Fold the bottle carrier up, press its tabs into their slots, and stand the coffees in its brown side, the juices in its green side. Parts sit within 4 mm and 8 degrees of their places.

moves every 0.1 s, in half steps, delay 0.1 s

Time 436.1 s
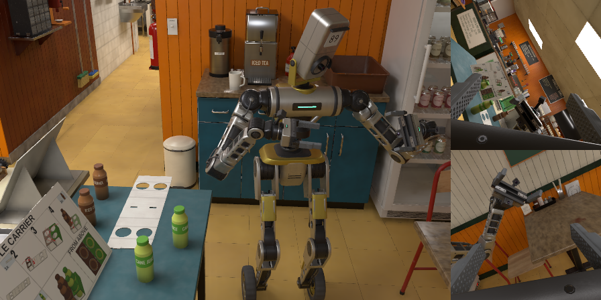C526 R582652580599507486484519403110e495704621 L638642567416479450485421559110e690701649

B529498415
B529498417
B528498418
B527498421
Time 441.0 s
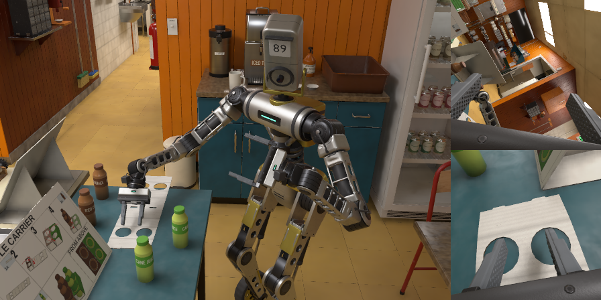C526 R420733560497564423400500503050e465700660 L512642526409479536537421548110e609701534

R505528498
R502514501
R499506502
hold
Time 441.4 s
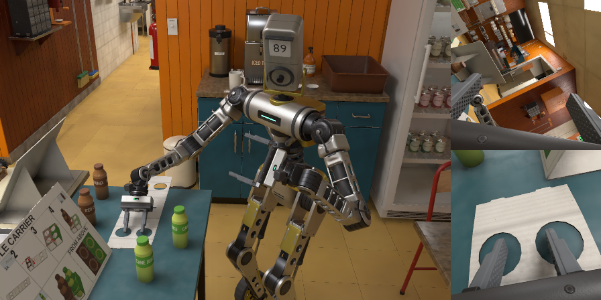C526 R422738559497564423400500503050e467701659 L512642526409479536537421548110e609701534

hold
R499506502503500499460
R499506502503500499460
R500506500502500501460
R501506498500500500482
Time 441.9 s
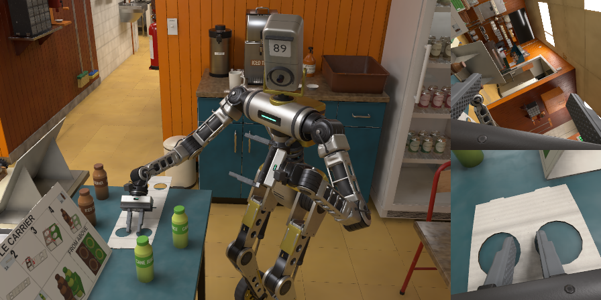C526 R422738559497564423400500504018e467701659 L512642526409479536537421548110e609701534

hold
hold
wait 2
R500480500e500498500 L498500499500500500470
R501452498e494494504
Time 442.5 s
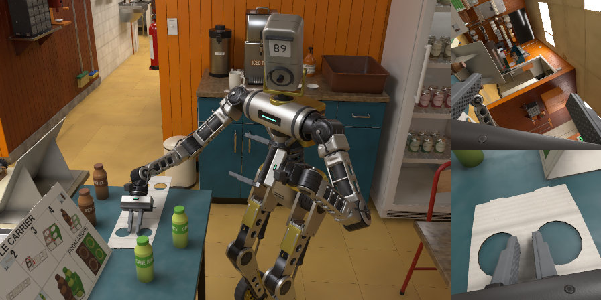C526 R422738559497564423400500504018e467701659 L512642526409479536537421548110e609701534

R504414497e484484510
R507392499497502501500e480480515 L499502502
R512378497493504501500e482480514 L489510514498500499500
R518376495488506501500 L474524532495498497500
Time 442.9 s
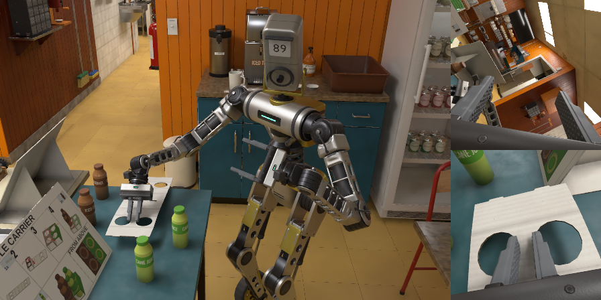C526 R423723559496563423400500504018e464699661 L512642526409479536537421548080e608701534

R526374492486508502500 L456538554492496494500
R530374492483510503500 L442548570488496492500
R536370491479512503500 L436554578486496491500
R541372489476514504500e500496487 L431558582486494493500e476510504
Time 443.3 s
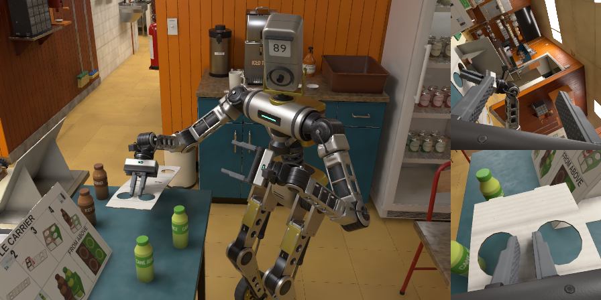C526 R428695558490555417401499511018e461695663 L503649536408484535533422553080e608702535

R545370489475514506500e501498476 L431560584486494493500e463518509
R545370490473516505500 L431560584486496491500e448524515
R542376491476516504500 L435556580486496491500
R540384490477514502500 L440550573488496492500
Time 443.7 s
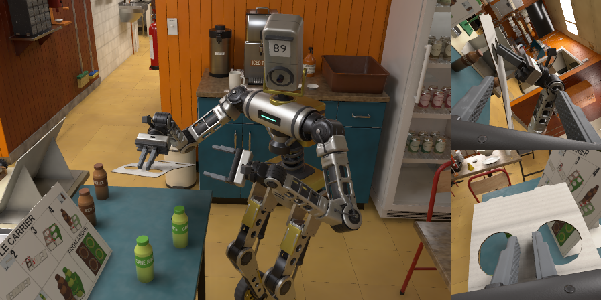C526 R437668556479538410403498522018e461694658 L488662554406493533527426562080e600706537

R532410493481510502500 L453540555492496494500
R520440496488506503500 L469528536494498495500
R510470498 L484516519
hold
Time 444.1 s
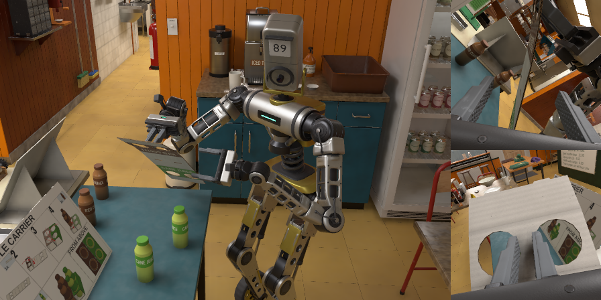C526 R444648554471526408405500530018e460690650 L478670566405499531522430568080e590712544

R501500498500500500500
hold
hold
L480496508503498499475
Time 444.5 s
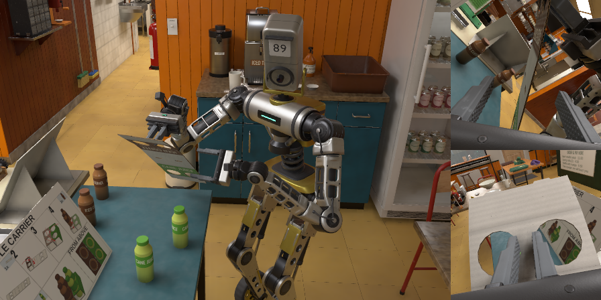C526 R444647554471525408405500530018e460689650 L477671567405500531522430568080e589712545

L457494519504498500500
L441492529505500498500
L437492530508500497500
L445492527
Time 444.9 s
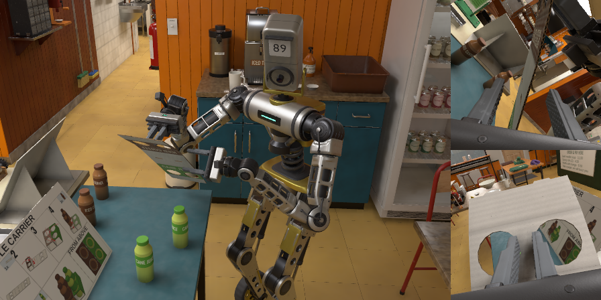C526 R444647554470525408405500531018e460689650 L466669572405500530521427565055e576714550

L456494521505498498500
L476496513
hold
hold
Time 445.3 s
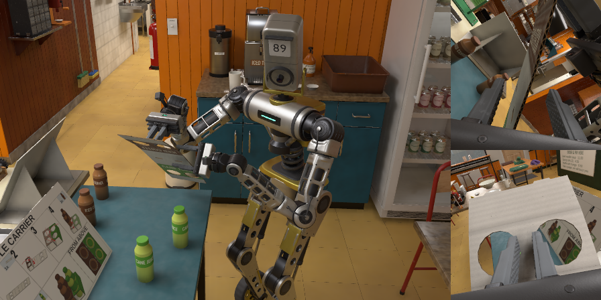C526 R444647554471525408405500530018e460689650 L460669575405500530520425563055e569713554

hold
L500500500500500500460
L500500500500500500460
L500500500500500500460
L500500500500500500481
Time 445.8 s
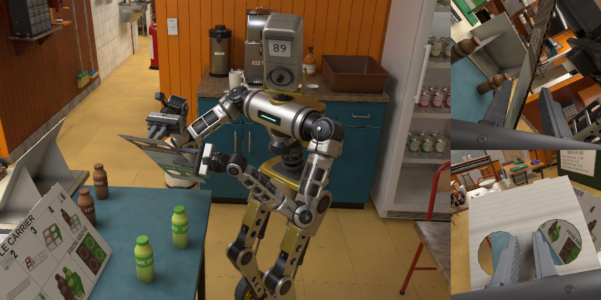C526 R444647554471525408405500530018e460689650 L460669575404500530520425563020e569714554

hold
hold
hold
hold
R500500500500500500527
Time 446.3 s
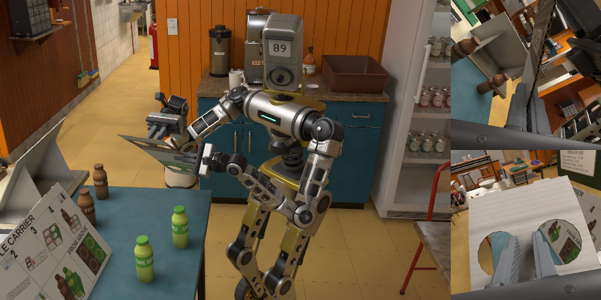C526 R444647554471525408405500530018e460689650 L460669575405500530520425563002e569714554

hold
hold
hold
R502490510500498500500
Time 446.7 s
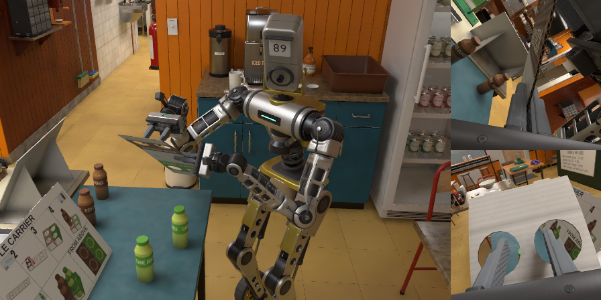C526 R444647554471525408405500530045e460689650 L460669575404500530520425563002e569714554

R504470524501496498500
R493458528502482486500 L504500497500504500500
R473460520507462468500e473450496 L510502494500508500500
R458466513507450452500e476444486 L519506485500518500500
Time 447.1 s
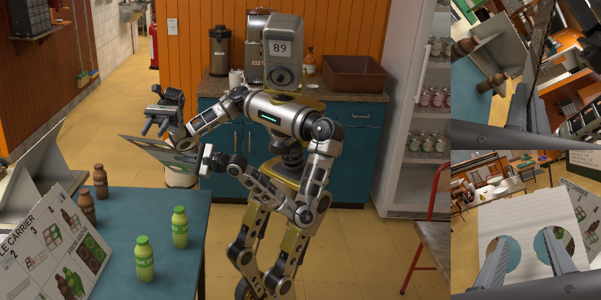C526 R443641558481528406403507521045e457686651 L461669575405500532521425563002e570713553

R462468515506450447500e482444478 L529508476500528500500
R471476519501456447500 L540510468500534500500
R480488524497462445500 L549510464500540500500e532472451
R481506526495466446500 L550508464500546500500e517484475
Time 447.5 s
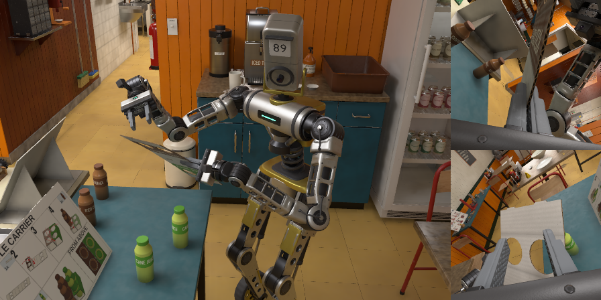C526 R436635562526529408411543488045e453675647 L468671569414501550533425558002e577707540

R482524527491468449500 L551506467501548503500
R496534518488472452500 L550508471501544503500
R513534506487478458500 L545508475500540500500
R532526489491490473500 L538506481500534500500
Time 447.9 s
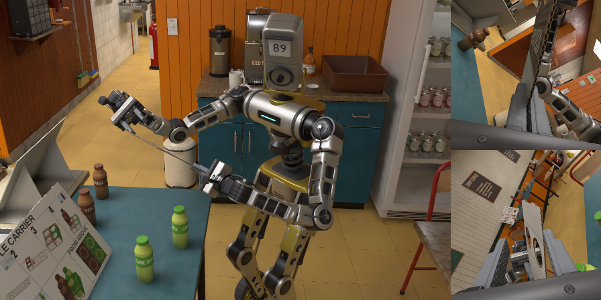C526 R434640567554507416438571466045e454675645 L479673562434500575550426544002e579704536

R545514471494504488500 L527504486500524500500
R548504461499508497500 L514502494500514500500
R539502457 L507500499500506500500
R523502467e515506478 L502500501
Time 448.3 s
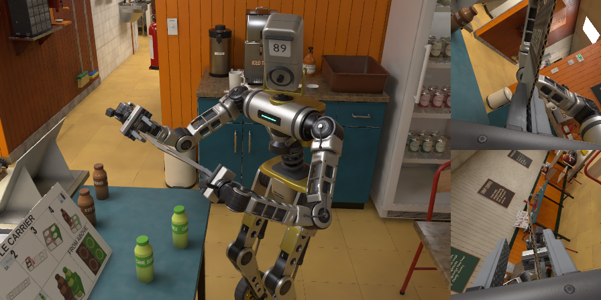C526 R443642559553500415444575465045e460685642 L484673560447500585557426535002e576701533

R510500485
R502498496
hold
hold
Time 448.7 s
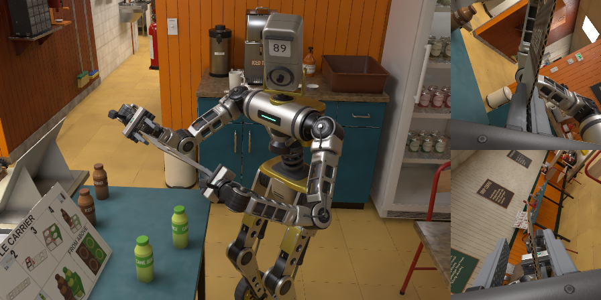C526 R445642557553500415444575465045e461685640 L484673560447500585557426535002e576701533

R500500500500500500460
R500500500500500500460
R500500500500500500473
hold
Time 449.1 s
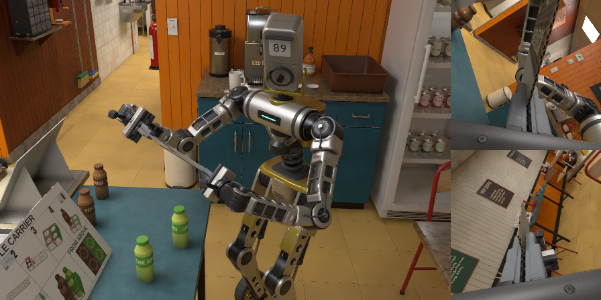C526 R445642557553500415443574465002e461685640 L484673560447500585557426535002e576701533

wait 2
R497504496490500517500 L497502496507500490500
R495506493476500535500 L493506492514498480500
R496512489467498551500 L490508489519498469500
R499518488461498561500 L488510488525496463500
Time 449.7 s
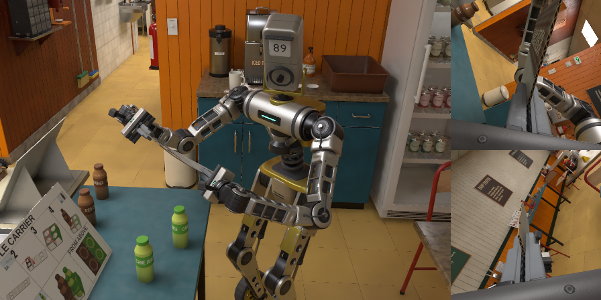C526 R444643556553500415435564459002e461684639 L483674559447500585551420532002e576701533

R503526488457496566500 L488512488530496457500
R505534489457496566500 L488512488532496453500
R509544491457496566500e517520493 L491514487536496449500
R512550493454496567500 L491516487538496445500
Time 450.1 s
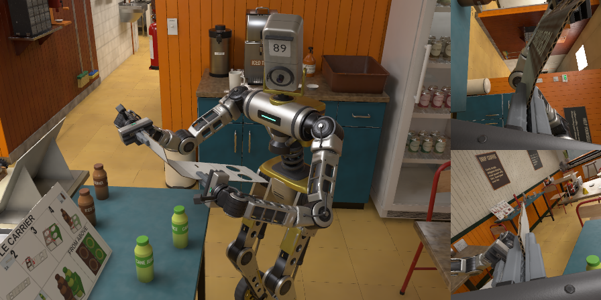C526 R444648554555500416417514446002e462685638 L481677556445500583522404515002e577699531

R516558494456494563500 L494520488542496440500
R518562495459494558500 L496522489544494437500
R517564497465494550500 L502522492547496436500
R517564497468494542500 L503520495547496436500
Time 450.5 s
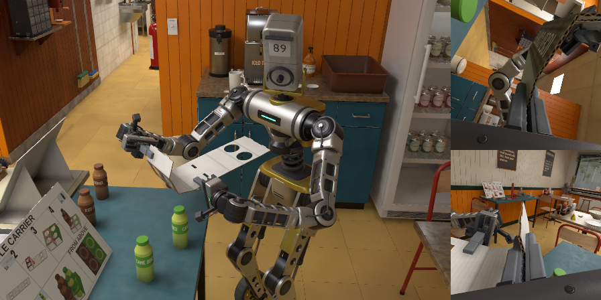C526 R447660553558500418425460447002e466691638 L479681553441500581479403485002e579697529

R520558501470494539500 L506518496549496435500
R524552505470494539500 L510514498549496435500
R529542509467494540500e524530505 L511512501550498438500e520496494
R531534513467494540500e526530506 L513510502550496438500e520496494
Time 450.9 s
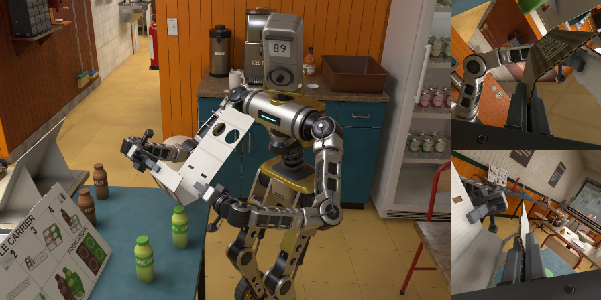C526 R451673553561500421444429457002e470697640 L481685552438501579441434454003e584695527

R534524517469494536500e524528510 L513506504550496438500
R535518519474494532500e523524513 L513502504552496438500
R533510518482494523500 L513496504551496440500
R532504517490494511500 L513494504550496442500
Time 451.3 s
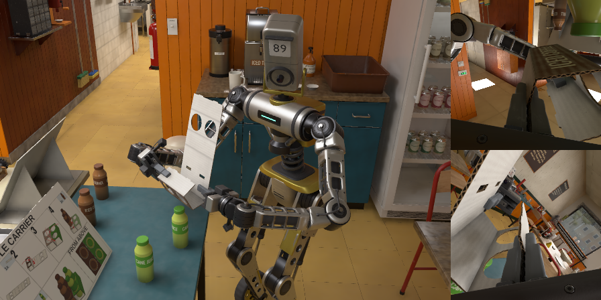C526 R458679556563500423467409473002e476703642 L483686553436501577424487436002e589693525

R528500516496494505500 L512494503541498451500
R520498514 L508492502530498466500
R512498508 L504494502518500482500
R503500504501498498500
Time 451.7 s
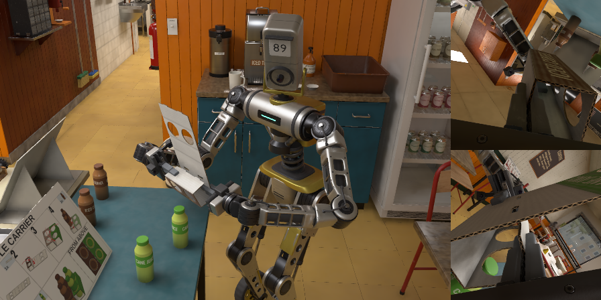C526 R464679560566500425473407476002e479707645 L486685554434501575430535438002e593689522

hold
hold
R503498504497498501500
R505500504496498503500 L500500500500500500500
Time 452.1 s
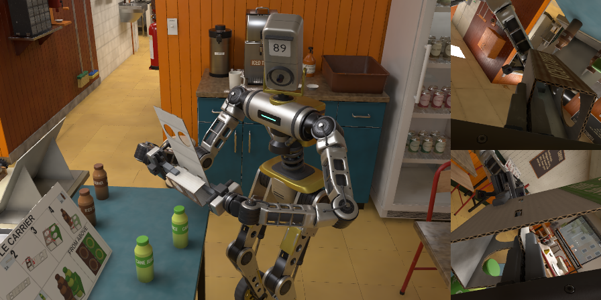C526 R465679560566500425473407476002e479707645 L486684554434500575430536438002e593689522

R506498505
R508498506
R508496506
R506498505
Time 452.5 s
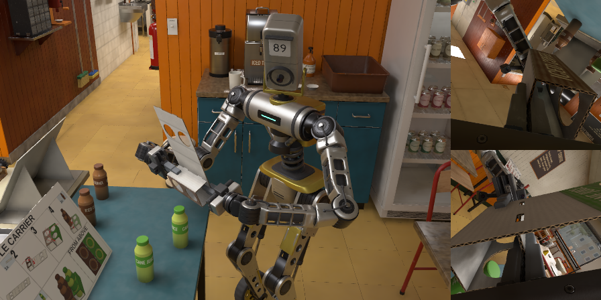C526 R466679561566500425474406477002e479707646 L486685554434501575430536438002e593689522

L499500497
hold
R499500497
R495502496
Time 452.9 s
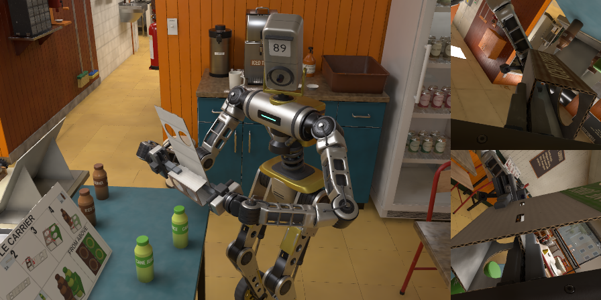C526 R466678561565500424474406477002e480708646 L486684554435501576430536439002e593689522

hold
R498502499
hold
hold
R500500500500500500540
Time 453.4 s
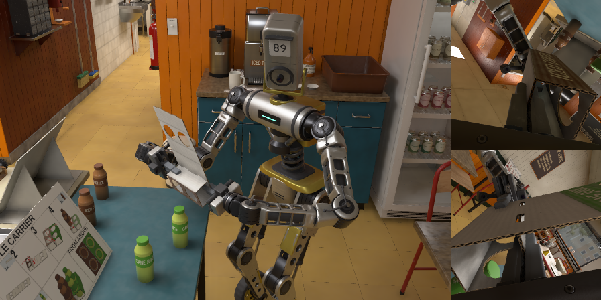C526 R465679561566500425474406477002e479707646 L485685554434501575431536438002e593689522

R499500502500500500540
R499500502500500500538
R500500500
hold
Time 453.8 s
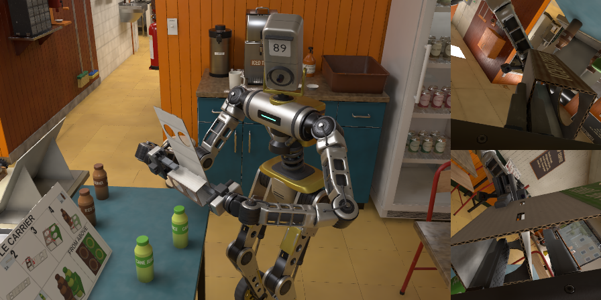C526 R465679561566500425473406477045e479707646 L486684554434501575430536438002e593689522

hold
R490500511
R474500530
R456496550
R444490562504500497500e472490526 L499502502499500502500
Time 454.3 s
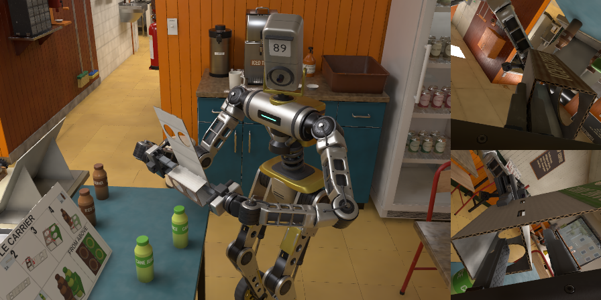C526 R462679565566500425473406477045e478707647 L486684554434501575430536438002e593689522

R449464555515500483500e466480519 L500504504496502505500
R464424534532502462500e462470506 L501508507494502508500
R482396518545502448500e461462499 L503512508492502512500
R499390515549502444500e463462498 L504514511489502513500
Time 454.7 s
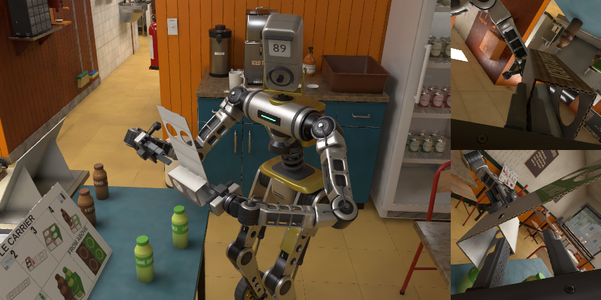C526 R452665575565500424452422459045e468701651 L486686555435500576428530438002e593691523

R510392520548504443500e470466503 L503514512486504515500
R519392529546504442500e471470508 L504516515486504515500
R526392535545504444500e470466512 L505518513488504516500
R533390538545504444500e467462513 L503516512488504516500
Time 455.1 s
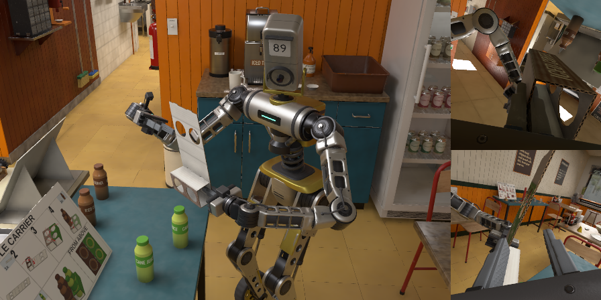C526 R455644580563500423429460442045e463695652 L486689558437501577424517437002e593692524

R544402528540504450500 L501514512489504514500
R557426510530504461500 L502512510489504513500
R563454488516502477500 L503510508492502512500
R560482471 L502508505494502508500
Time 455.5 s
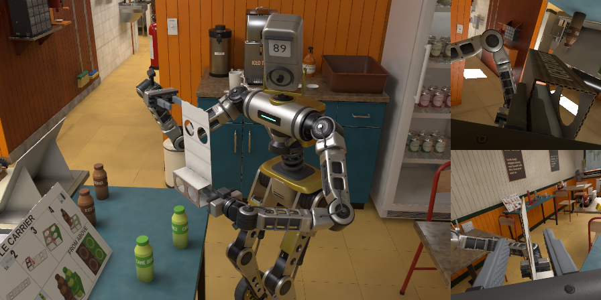C526 R467625583561501421421501439045e457687653 L487692560439500579421502439002e592695526

R550500462498500499500
R537504460
R525500472
R511500487
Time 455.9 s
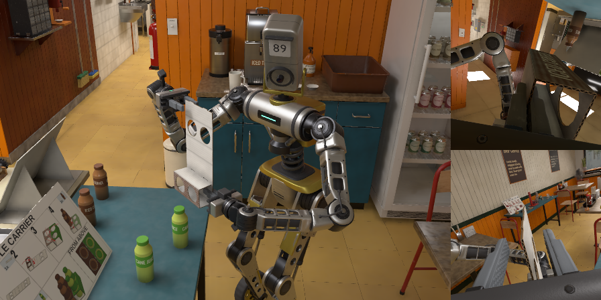C526 R475625576561500421421500439045e459688650 L487693560439501580420500439002e592696526

R502500496
hold
R500500500
R500500500500500500460
R500500500500500500460
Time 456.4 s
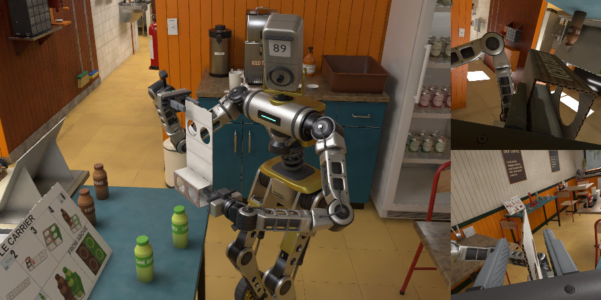C526 R476625575561500421421500439045e460688648 L487693560439501580420500439002e592695526

R500500500500500500460
R500500500499500502488
hold
hold
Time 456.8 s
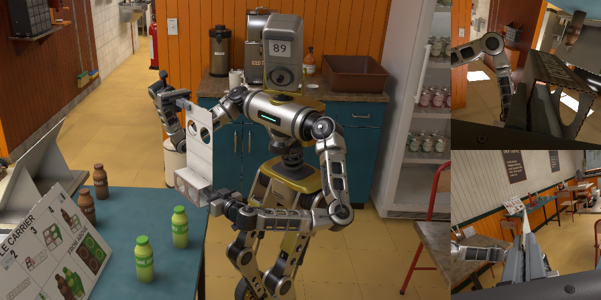C526 R476625575561500421421500439002e460688648 L487693560439501580420500439002e592695526

hold
hold
R492502494515500483500e500496496
R482502487529500463500e498492495
R476506482543500443500e494490499 L500500500
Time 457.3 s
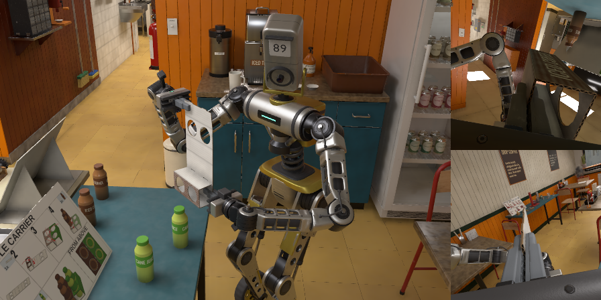C526 R474625574561500421422516440002e460688648 L487693561439501580420500439002e592695526

R474510481554500429500e491490505
R476516482561500420500e492492507
R479520483563498420500e495496511
R482524487564498418500e496500513
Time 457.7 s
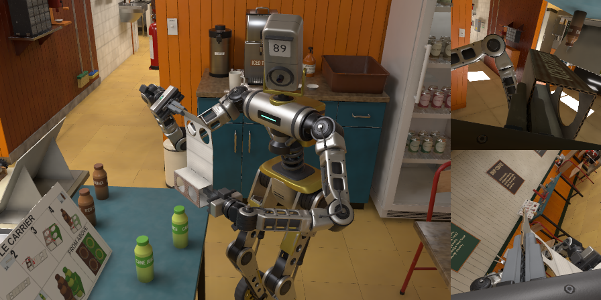C526 R469627570560500420443569456002e458687649 L487693561440500580420500440002e592696526

R486528489564500418500e497504516 L500500500500500500500
R490528493564500418500
R495528496561500419500
R500528500561498419500
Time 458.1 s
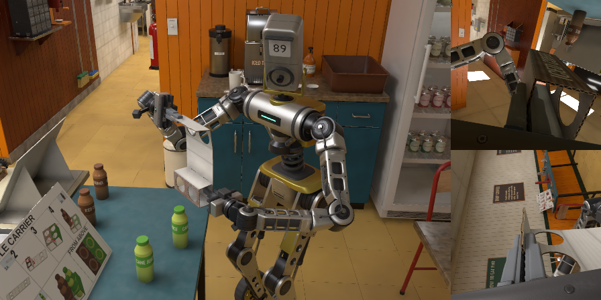C526 R467633568560500420497600498002e458687652 L487693561439500579421500439002e592696526

R503526504561498420500
R505522504552500430500e501508521
R506516505543500443500e503508517
R506510505532500456500
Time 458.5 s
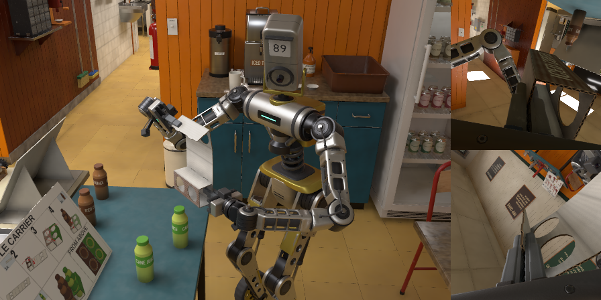C526 R467639568560500420547581536002e457689658 L487693561439500579421500439002e592696526

R506506505522498468500
R501496503499498497500
R498488499479498525500
R496482498463500544500
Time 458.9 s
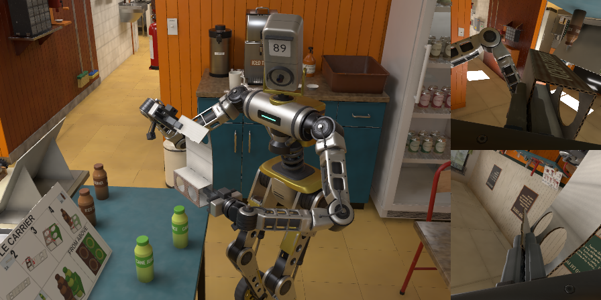C526 R468640569561501421555572543002e457689660 L487692561439500579421500439002e592695526

R496478498455500556500
R497474501448500566500e504498473
R501472503447498568500
R503478504455498556500
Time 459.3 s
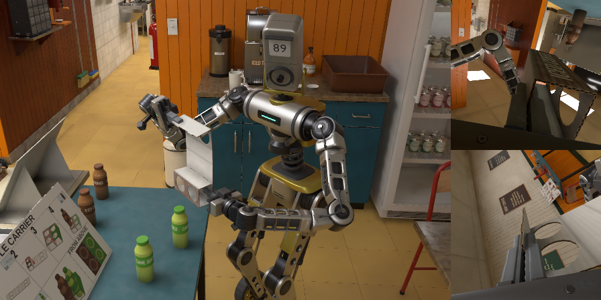C526 R468635569560501420516598513002e458688656 L487693561439500579421500439002e592696526

R505484504467498540500
R503492504483500521500
R502496501495500506500
hold
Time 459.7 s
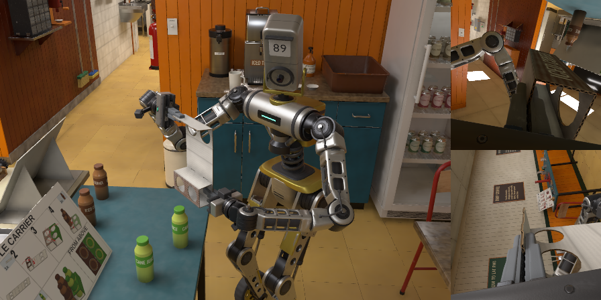C526 R468632569560500420490599493002e458688653 L487693561439500579421500439002e592696526

hold
R500500500501498498540
R500500500501498498540
R500500500501500498540
R500500500500500500510
